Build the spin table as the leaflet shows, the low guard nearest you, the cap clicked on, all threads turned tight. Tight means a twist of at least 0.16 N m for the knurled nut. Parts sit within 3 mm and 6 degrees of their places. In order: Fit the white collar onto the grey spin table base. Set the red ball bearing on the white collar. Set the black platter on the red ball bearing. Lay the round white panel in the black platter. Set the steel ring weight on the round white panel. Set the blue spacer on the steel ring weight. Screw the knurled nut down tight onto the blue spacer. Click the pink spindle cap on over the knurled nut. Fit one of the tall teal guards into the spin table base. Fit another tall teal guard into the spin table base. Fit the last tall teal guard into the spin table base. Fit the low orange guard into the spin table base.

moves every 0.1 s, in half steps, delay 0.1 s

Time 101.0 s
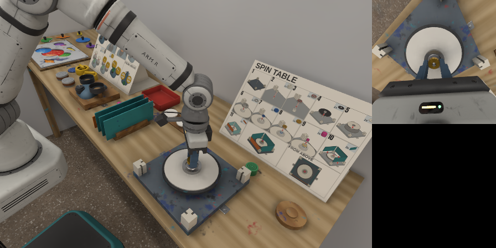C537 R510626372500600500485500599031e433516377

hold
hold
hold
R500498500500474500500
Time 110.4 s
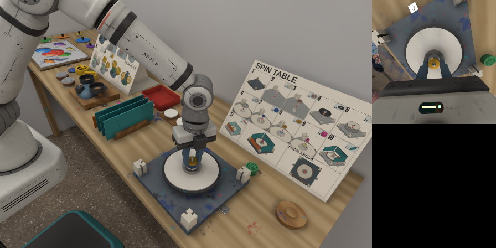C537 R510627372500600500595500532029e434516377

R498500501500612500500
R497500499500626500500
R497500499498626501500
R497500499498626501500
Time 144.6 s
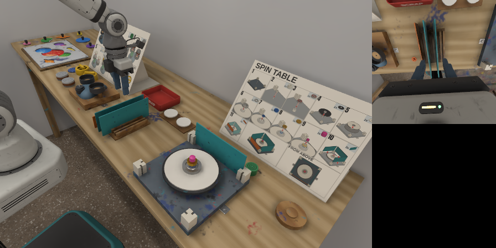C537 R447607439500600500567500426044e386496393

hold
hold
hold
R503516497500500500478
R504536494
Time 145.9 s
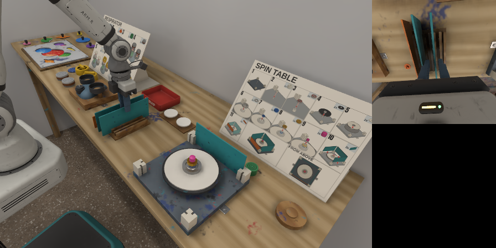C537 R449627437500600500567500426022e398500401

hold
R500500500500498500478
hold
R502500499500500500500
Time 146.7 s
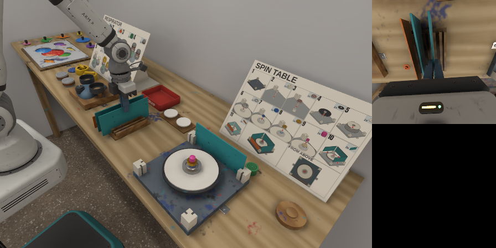C537 R449628437500600500568500426003e398500401

hold
R500476500
R502454499
R512442486
R527448471
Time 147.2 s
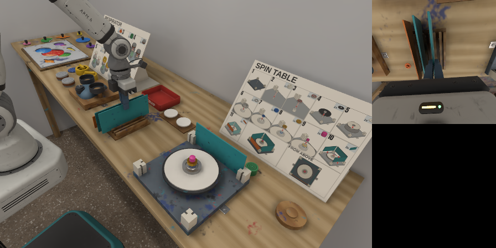C537 R449623437500600500568500426003e395499399

R549458451500502500500
R565468433
R575480425500502500500
R578490423
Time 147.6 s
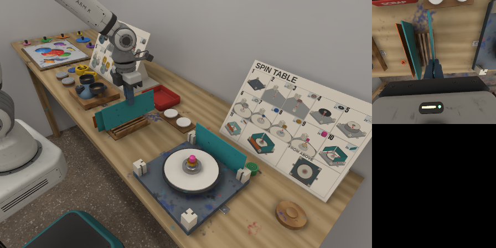C537 R457614428500600500567500426003e394498394

R580500423
R581502424497502499500
R580500423
R578496423
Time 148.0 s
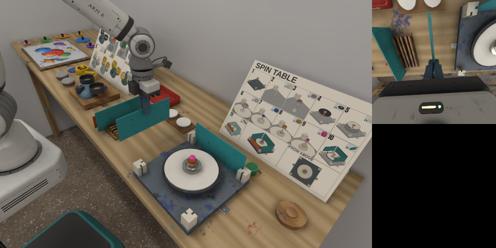C537 R473613412499600500567501425003e402500391

R572494428
R561496439
R545500457
R528504473
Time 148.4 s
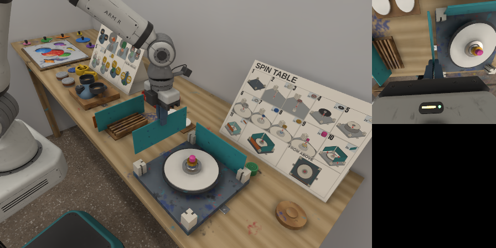C537 R488612397499600500566500425003e411503387

R512504486
hold
hold
hold
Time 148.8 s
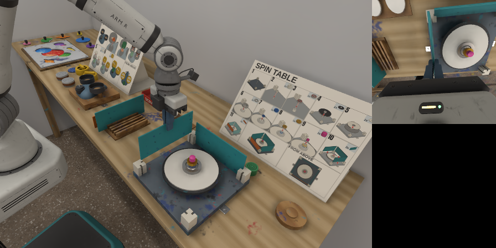C537 R491613394500600499566500425003e414504386

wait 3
R503506501
R503512501502502499500
R503516501
R500518500
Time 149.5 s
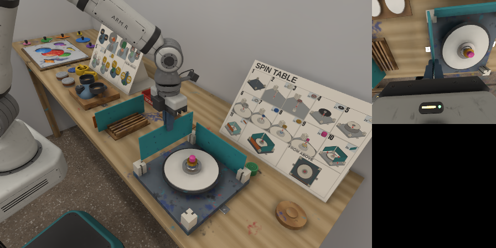C537 R492614394500600500566500425003e415505386

R500530500
R500540500
R500542500
R500534500
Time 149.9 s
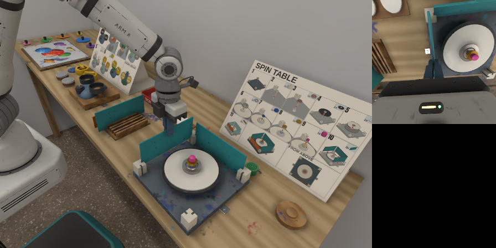C537 R492620394500600500566500425003e418506386

R501518502
R500506500
R500502500500500500500
hold
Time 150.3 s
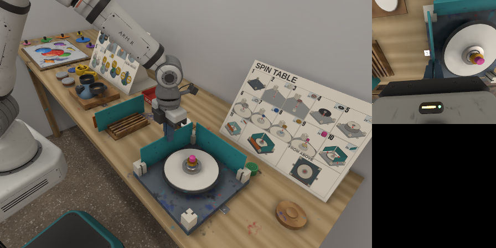C537 R492624394500600500566500425003e420507387

R500502500500500500517
hold
hold
hold
hold
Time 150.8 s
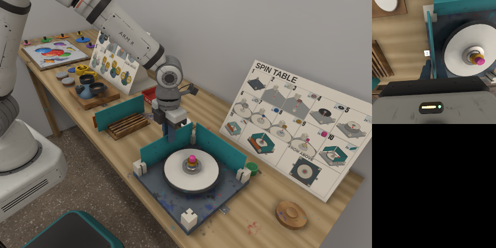C537 R492625394500600500566500425020e421508387

hold
R500474500
R498450501500500500524
R491434508
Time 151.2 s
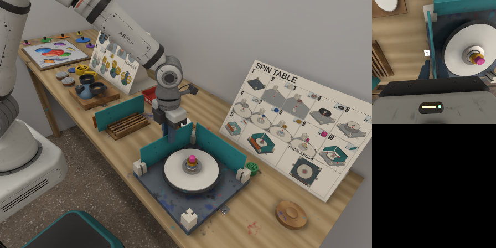C537 R492623394500600500566500425020e420507387

R481436521
R461446542
R441460560
R428474570500498500500
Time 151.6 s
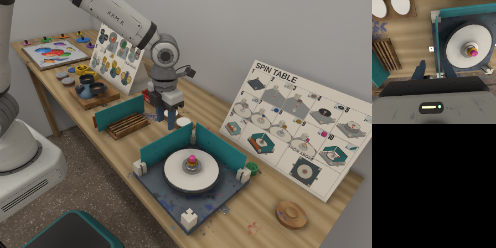C537 R488611398500600500566500425044e410502387

R425484573
R425494575501498502500
R424500578501498502500
R424504578501498502500
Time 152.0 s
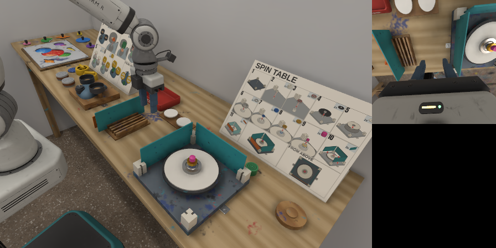C537 R473607413500600500566499425044e398498390

R424502576
R424498576500498500500
R424496576
R426496572
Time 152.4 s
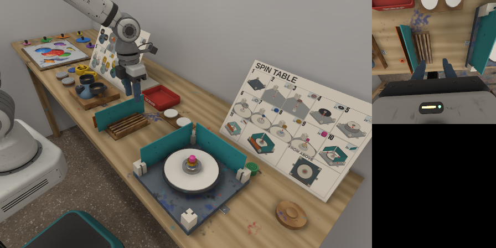C537 R457607429500600499567499426044e390497392

R432496566
R449500550
R467504534
R484506518
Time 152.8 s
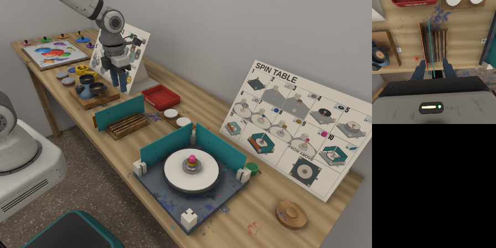C537 R443607443501600499568499426044e385496394

hold
hold
hold
hold
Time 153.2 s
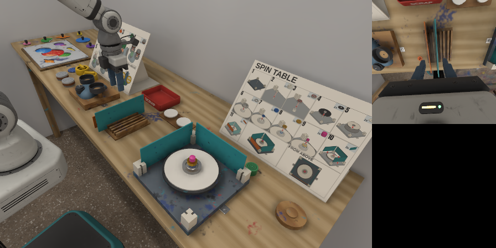C537 R442607445500600499568499426044e385496394

hold
R503516497500500500478
R504536494
R505558491
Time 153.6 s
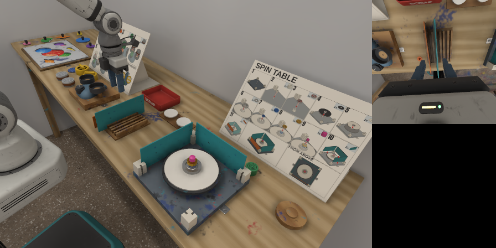C537 R442610444500600500567500426039e387496396

R503568492
R502564495
R501552497
R499538498
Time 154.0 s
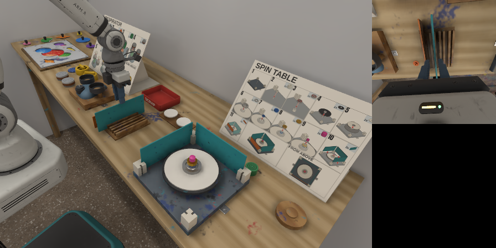C537 R443623443500600499568500426022e394499401

R499530498
R500516500
R500506500
hold
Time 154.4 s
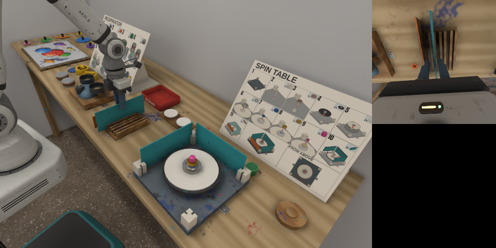C537 R443627443500600499568500426022e396500403

R500500500500500500478
hold
hold
hold
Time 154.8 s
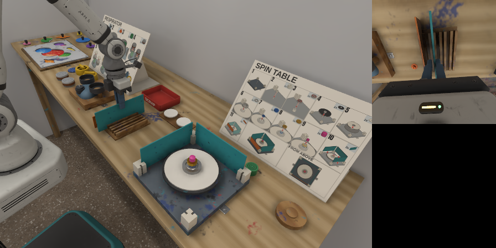C537 R443627443500600499568500426004e396500403

hold
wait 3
R500472500
R504444498
R513418486
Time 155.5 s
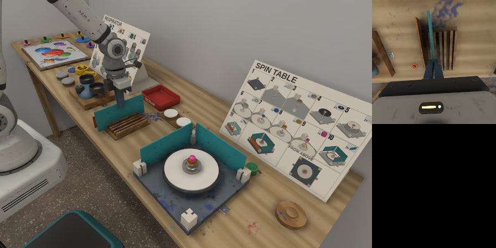C537 R443624443500600499568500426003e393498400

R529412470
R548420454
R563438439
R572456428
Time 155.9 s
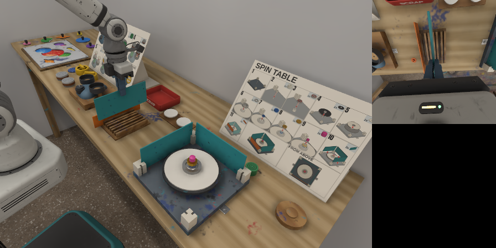C537 R448609438500600500568500426003e387496394

R576466422500500500500
R576474418
R575478416500502500500
R574484414
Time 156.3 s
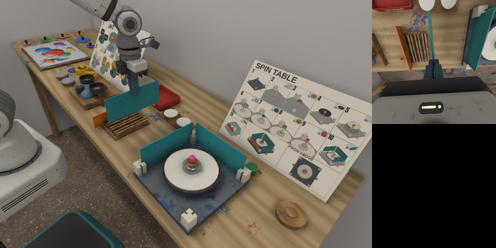C537 R463601422500600500568501426003e390496390

R573486410
R572488409
R569490408
R568494408
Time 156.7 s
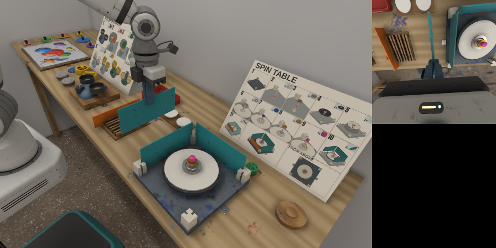C537 R480597401499600501567501426003e399498386

R568496408
R569500408
R571502407499502498500
R573506410
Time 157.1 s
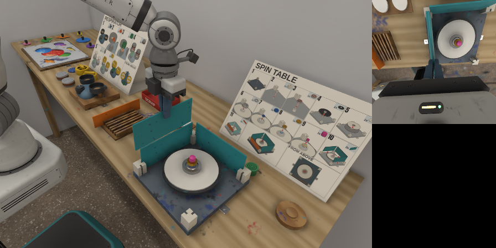C537 R493597382499600500567501426003e410502381

R574510414
R579516421
R584522425
R589530432
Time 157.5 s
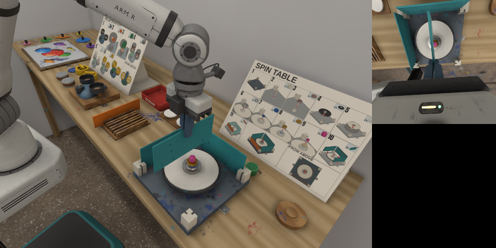C537 R509599365500600500566501425003e425510374

R587538439
R577546450
R562550463
R541546478499502498500
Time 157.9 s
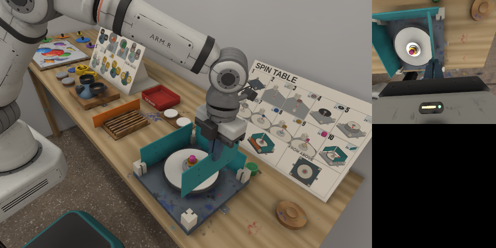C537 R525607353499600500566501425003e440523368

R520536491
R506520499
hold
hold
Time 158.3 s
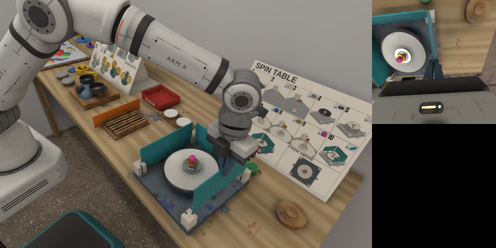C537 R529613351500600500566500425003e443526367

hold
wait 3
R498504501
R498512501
R498516501
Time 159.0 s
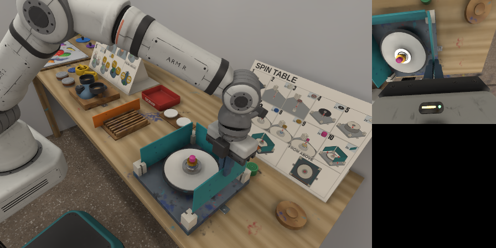C537 R529614351500600500566500425003e443526368

R500518500
R498528501
R498540501
R500542500
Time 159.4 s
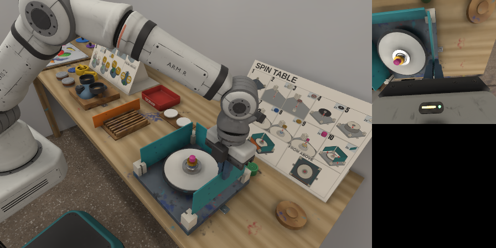C537 R529618351500600500566500425003e444527367

R500532500
R500516500
hold
hold
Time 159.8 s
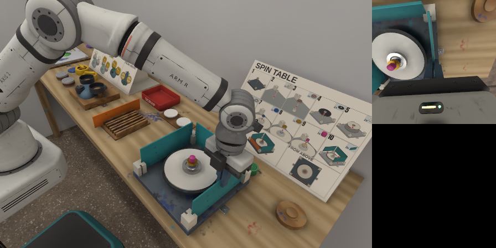C537 R529624351500600500566500425003e445529367

R500504500500500500517
hold
hold
R500502500
hold
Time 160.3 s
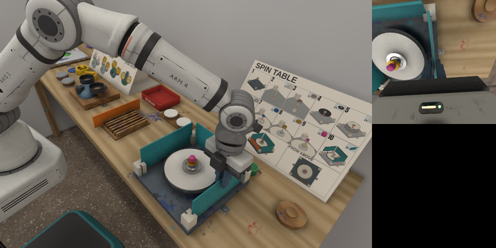C537 R529625351500600500566500425020e446529367

hold
hold
hold
R500474500
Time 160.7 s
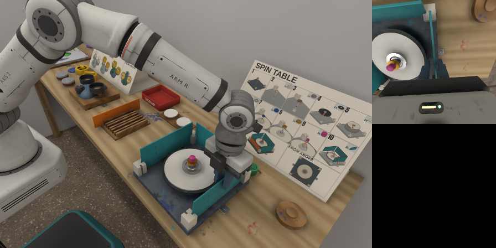C537 R529625351500600500566500425020e445529367

R499448503500500500524
R489436511
R476442525
R457456547
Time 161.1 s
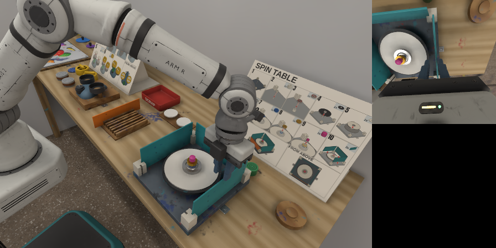C537 R528615352500600500566500425026e443526368

R437470566501498502500
R424482578
R421490581
R422498583500500500500
